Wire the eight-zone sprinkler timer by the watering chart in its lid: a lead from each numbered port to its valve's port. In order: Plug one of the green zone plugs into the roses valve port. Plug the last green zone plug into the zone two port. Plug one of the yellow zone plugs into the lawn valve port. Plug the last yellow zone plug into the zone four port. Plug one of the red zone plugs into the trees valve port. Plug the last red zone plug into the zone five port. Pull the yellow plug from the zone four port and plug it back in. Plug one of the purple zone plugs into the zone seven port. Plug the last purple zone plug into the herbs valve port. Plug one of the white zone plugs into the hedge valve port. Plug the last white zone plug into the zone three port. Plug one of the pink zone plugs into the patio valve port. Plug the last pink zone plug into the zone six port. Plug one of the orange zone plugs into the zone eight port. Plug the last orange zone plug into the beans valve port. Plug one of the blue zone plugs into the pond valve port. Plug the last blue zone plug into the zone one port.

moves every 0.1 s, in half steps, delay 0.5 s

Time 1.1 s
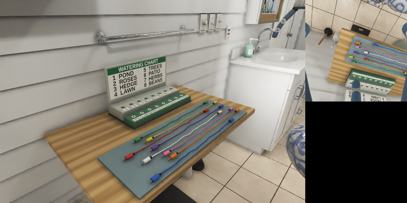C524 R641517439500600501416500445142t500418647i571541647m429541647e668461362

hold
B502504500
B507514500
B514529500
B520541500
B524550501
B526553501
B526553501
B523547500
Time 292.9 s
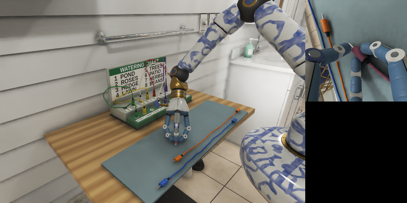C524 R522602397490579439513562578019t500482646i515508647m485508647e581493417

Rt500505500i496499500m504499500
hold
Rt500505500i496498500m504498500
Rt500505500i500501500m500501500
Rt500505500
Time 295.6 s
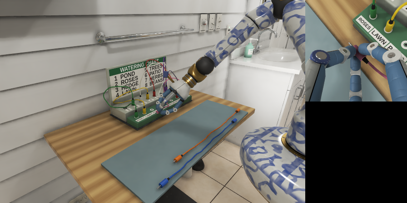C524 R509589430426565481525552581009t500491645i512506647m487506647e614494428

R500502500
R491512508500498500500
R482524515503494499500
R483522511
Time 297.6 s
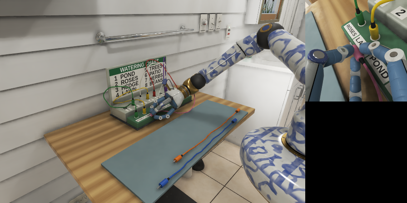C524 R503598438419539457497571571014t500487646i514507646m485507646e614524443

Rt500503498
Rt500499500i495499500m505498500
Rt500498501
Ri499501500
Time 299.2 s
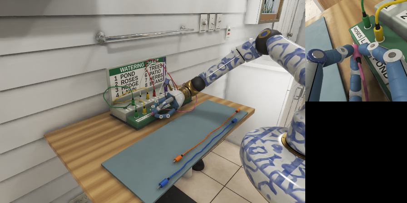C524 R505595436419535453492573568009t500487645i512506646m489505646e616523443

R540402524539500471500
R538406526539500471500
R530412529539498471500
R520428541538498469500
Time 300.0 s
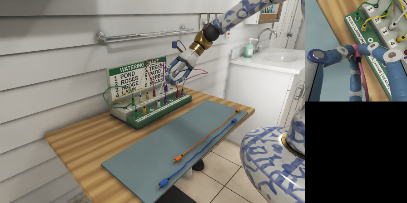C524 R523557445439578486512527596009t500488645i512506646m489505646e613471402

R458514593539500467500
R453522594539498467500
R454532592537496466500
R460550579528498467500
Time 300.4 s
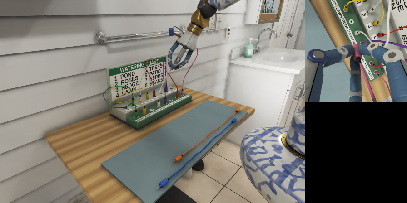C524 R524547455455589505514501599009t500488645i512506646m489505646e607469396

R471572560515498469500
R481590538502498475500e439576543
R492596518496500482500e458566536
R498590506495500490500
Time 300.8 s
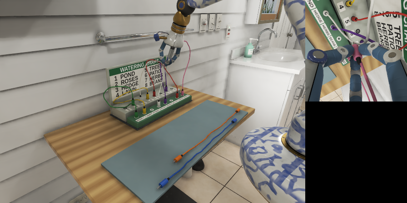C524 R517549475476593528509473596009t500488645i512506646m489505646e592476404

R500578500
R501556498
R501528498500500500500
hold
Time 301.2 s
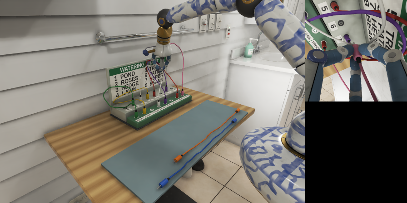C524 R512562488495592538500462592009t500488645i512506646m489505646e576491412

hold
hold
R501508503497500497500
R501516503493500496500
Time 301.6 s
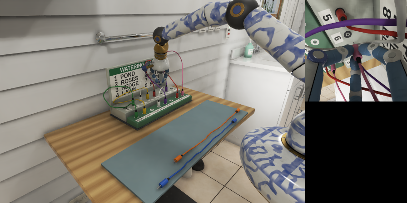C524 R511579488499593536499464593009t500488645i512506646m489505646e572499416

R501520504491500495500
R502518505491500495500
R502520505494500494500
R502520505494500494500
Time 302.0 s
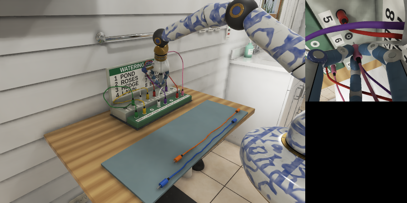C524 R511579488500593536499464593009t500488645i512506646m489505646e572499416

R501516503
R500514500
R501512498
R500510500
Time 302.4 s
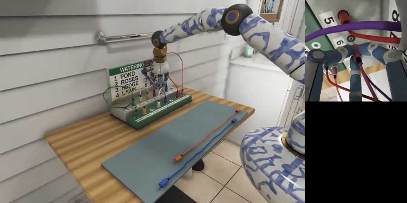C524 R512583489503595531498469595009t500488645i512506646m489505646e570504418

R500506500
hold
R500504500
hold
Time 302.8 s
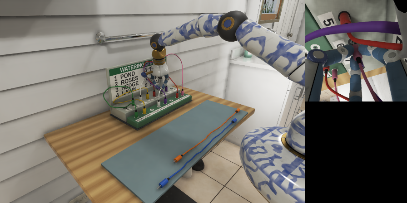C524 R512587489506596528497472596009t500488645i512506646m489505646e569508420

R500506500t500511494i483491490m516492490
R500512500t500518489i474486482m524487482
R500518500t500521487i471484478m527485478
R502524501m527485479
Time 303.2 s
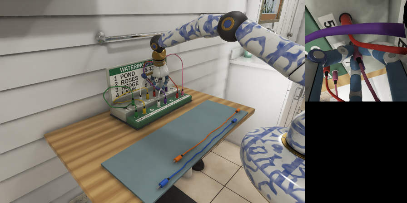C524 R512588489506596528497472596009t500488645i512506646m489505646e569509420

R501524503
R501528503
R499532502
R501532503
R501528503
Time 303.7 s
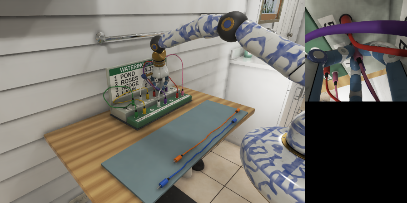C524 R512589489505596528497472596008t500489645i512506646m490505645e568509420

hold
hold
R501514503
R503504503i472481477m529486478
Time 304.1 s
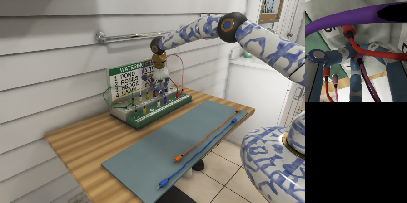C524 R512590489505596529497471596007t500490644i511507645m490505645e568510420

R502492505
R501482503
R501472503
R501462503
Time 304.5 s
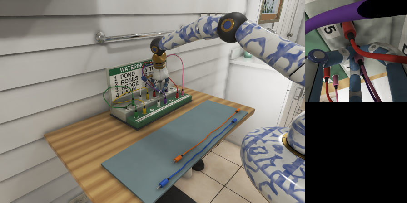C524 R512591489505596529497471596007t500491643i510508645m489504645e568510420

R502452501
R500446500
R500434500
R500436500
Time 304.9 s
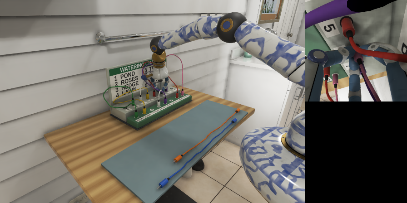C524 R512590489506596528497472596007t500490644i511507646m489503645e568509420

R500458500
hold
hold
hold
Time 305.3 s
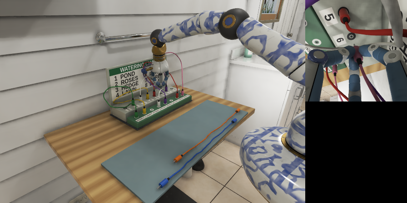C524 R512580489505596528497472596007t500490644i511507646m489503645e569506419

hold
hold
hold
R502502501
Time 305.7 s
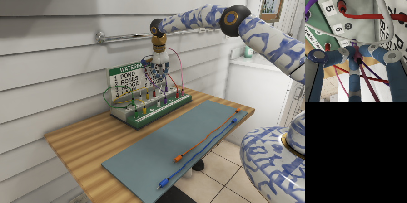C524 R512571489505596528497472596007t500490644i511507646m489503645e569504418

hold
R500500500
hold
R504500501t500518489i473483479m528488479
R521504505t500516491i476485483m525490483
R537508508t500514492i479486485m522491485
R532526507t500512494i480487487m521492487
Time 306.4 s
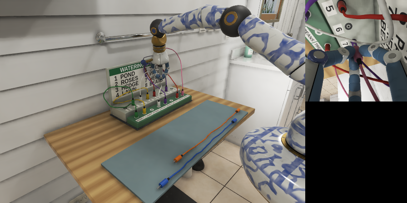C524 R512572489506596528497472596007t500490644i511507646m489503645e569504418

R514542503t500511494i481488488m520493488
R502554501t500511495i482488489m519493489e502516513
R500552500t500510495i483489489m518493490
R502540501
R498526499m518494490
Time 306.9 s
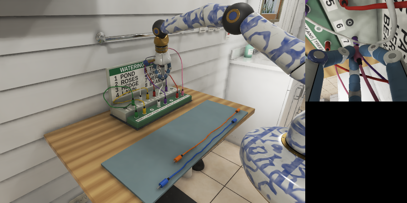C524 R516573490506596528497472596007t500490644i511508646m489503645e572502418

R489514496i483489490m517494490
R479504493
R473500493
R471500492
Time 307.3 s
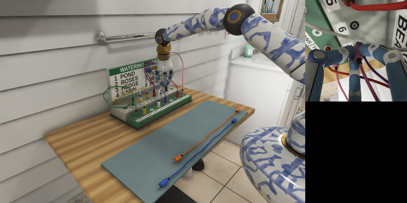C524 R518584491506596528497472596008t500489645i511507646m489503646e573504420

R471500492
R473498493
R489498496
R506498502
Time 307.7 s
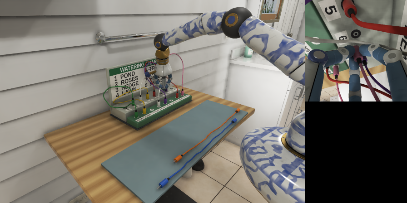C524 R516586490506596528497472596008t500489645i511507646m489503646e571506420

R517496506
R518496504
hold
hold
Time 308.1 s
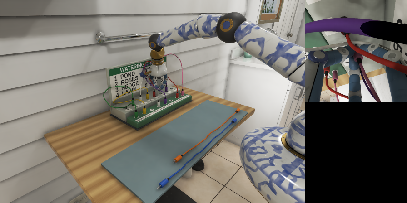C524 R510586488506596528497472596008t500489645i511507646m489503646e567510419

hold
hold
hold
R502500501496500507500t500509496i484490491m516494491
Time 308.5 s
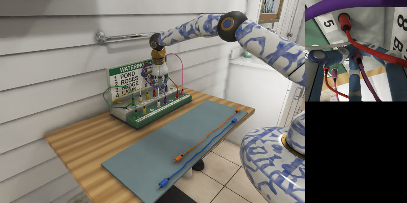C524 R512586489506596528497472596008t500489645i511507646m489503646e569508420

R502504501491500514500i485490491
R504506501494500513500t500508496m515495492
R502510501
R500512500499500502500i485491491
R500512500
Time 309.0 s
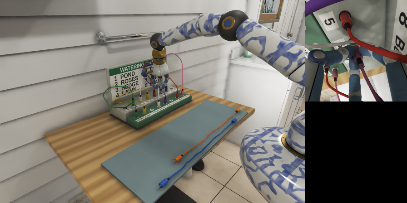C524 R512586489505596528497472596008t500489645i511507646m489503646e569508420

hold
R500506500
hold
hold
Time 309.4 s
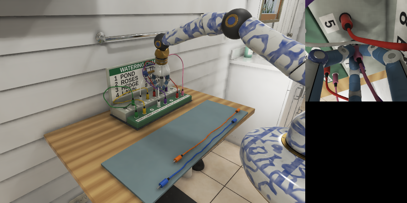C524 R512587489499597524499476597008t500489645i511507647m488503646e572507421

R500512500t500510495i483489489m518493490
R500518500t500517490i474484481m526488482
R500524500t500520488i471482477m529487478
R500524500
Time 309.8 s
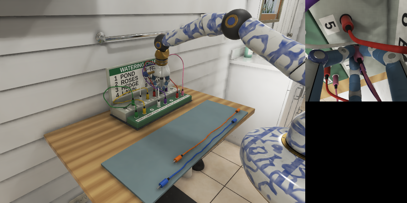C524 R512588489499597524499476597008t500489645i511508647m488503646e572507422

R500530500m529487478
R500534500
R501530503
R501524503
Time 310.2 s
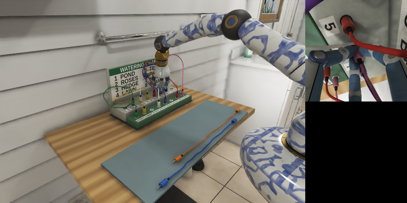C524 R512589489498597524499476597007t500490644i511508646m489503646e572507422

hold
hold
hold
hold
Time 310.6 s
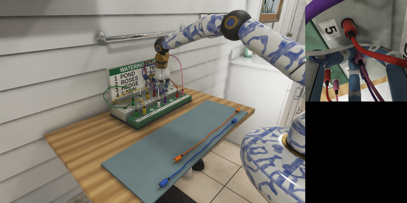C524 R512591489498597525499475597006t500492643i510510646m489502645e572508422

R501522503
R503510503
R503500503m529487479
R501498503t500510494i481485485m521492486
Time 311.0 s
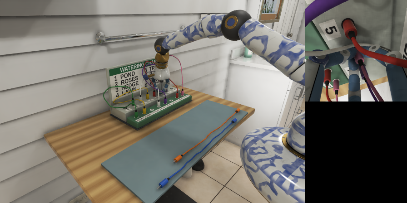C524 R512591489498597525499475597006t500492643i509510646m489502645e572508422

R501498503t500497500i497494496m505501497
Rt500487502i509501500m493508501
Rt500486502i510503500m491510501
Rt500487503i510504501m490511502
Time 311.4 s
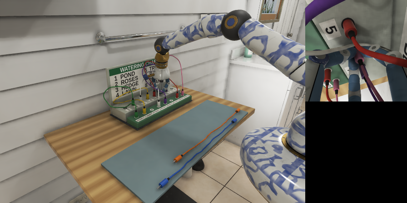C524 R512591489498597524499475597006t500492644i510510646m489502645e572508422

Rt500492502i506503501m495506501
Rt500494502i502501501m499502500
hold
R500498500t500490502i502501500m498501500
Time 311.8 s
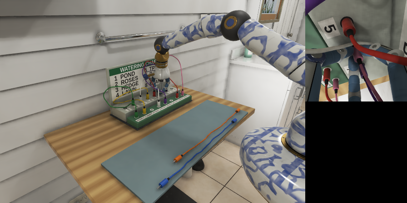C524 R512591489499597524499476597015t500484645i514509645m486505645e572508422

R500480500t500488502i503502500m496502500
R500458500t500489501
R500444500t500498500
R501442498t500503499i502501500m498501500
R501438492
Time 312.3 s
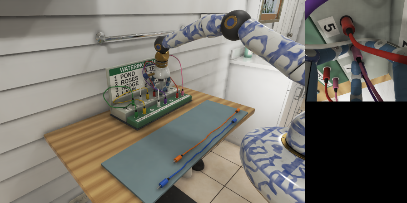C524 R513590489499597524499476597031t500478646i521512647m479512647e572508422

R503436484
R507434473t500501500m499501500
R510434465t500503500i498499500m502499500
R514438458t500502499i497498499m503499499e525450475
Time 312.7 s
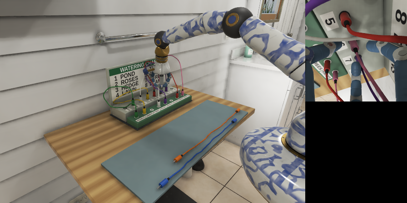C524 R513583489499597524499476597043t500466647i523514647m476514647e573505421

R519442456t500506498i492495497m508495497
R529450451t500501500i498499500m501499500
R536460443t500505499i494497498m506497498
R542466440t500499502i503502502m498501502
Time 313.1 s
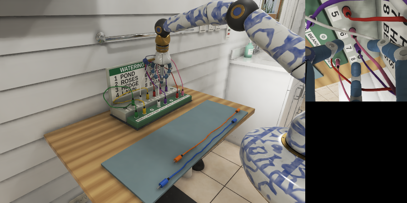C524 R513570486498597524499476597042t500470647i525514647m475514647e575499417

R543472443t500499501i503502501m498501501
R527484463t500498501
R511494487
hold
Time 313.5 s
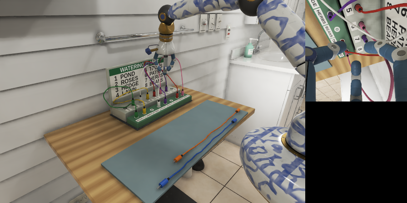C524 R517558477498597524499475597031t500475645i519511645m480512645e581487411

hold
R527474476501496498500
R554454453502490494500t500503500i498499500m502499500
R572466451503474486500t500505500i496498500m504498500
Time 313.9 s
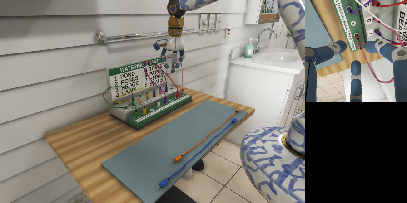C524 R525552466498597525499475597035t500474647i522513646m478512646e589476401

R574498464501458477500t500505500
R567524476501448473500t500505500i496498500m504498500
R563530481501446473500t500504500i496497500m504498500
R558534486501446471500t500503499i496497499m504498499
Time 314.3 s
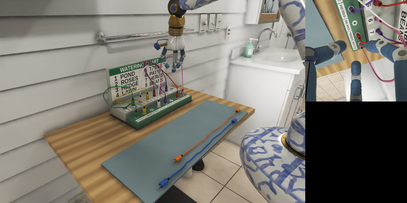C524 R527551465499597524498476597036t500474647i523513646m478513646e591475400

R557538488500446470500t500501500i499499500m501499500
R555538487498446470500t500503499i496498499m503498499
R555536487496448469500t500508497i491495496m509495496
R556536485496448469500t500502499i498499499m502499499
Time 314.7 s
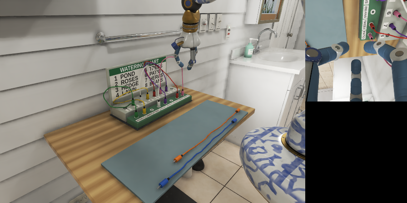C524 R541549456505596527469476592027t500479647i519511647m481511646e599468389

R558536486495448471500t500497501i502502501m498501501
R558536486493450470500m495503503
R555536487492450468500i503502502
R555538487490450467500
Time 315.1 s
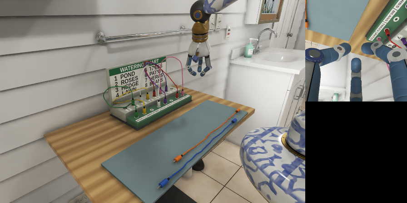C524 R555557453514594531429488569018t500483646i515508646m485509646e603465385

R555538487490450467500
R557536488490452467500
R555536487488452466500
R555536487486452466500e506504515
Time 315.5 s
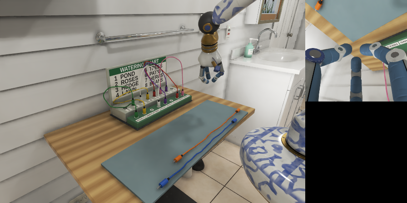C524 R566564451521592534410505542017t500483646i514508646m486508646e605465383

R555538487486454466500
R553540488484454465500
R544542488483454464500
R530550491483456464500
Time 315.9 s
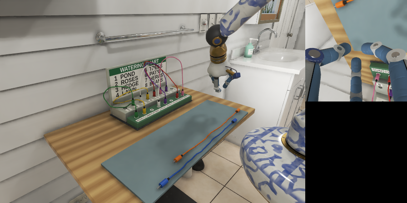C524 R578572449530588537405530507020t500482646i515509647m485509647e605464383

R516554495484458467500
R505538498488474479500
hold
R500500500
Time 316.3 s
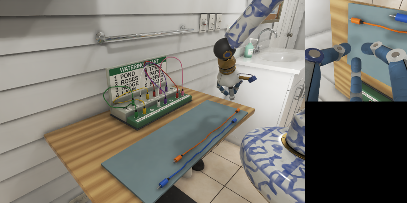C524 R590581446539583541422553467020t500482646i515509647m485509647e605466389

hold
hold
hold
R518516517500496500500
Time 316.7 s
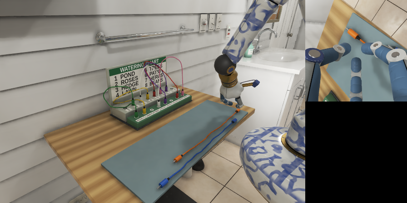C524 R594590445545579543443562446020t500482646i515509647m485509647e601470396

R533532533500494500500
R541540541500492500500
R538538538
R527536526501496503500
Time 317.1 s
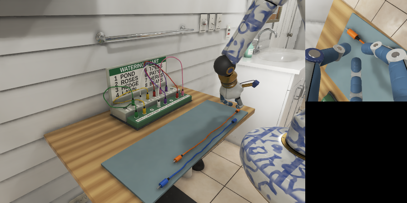C524 R594590445545579542443562446020t500482646i515509647m485509647e601470397

R516532514
R507522504500498500500
R501510503
hold
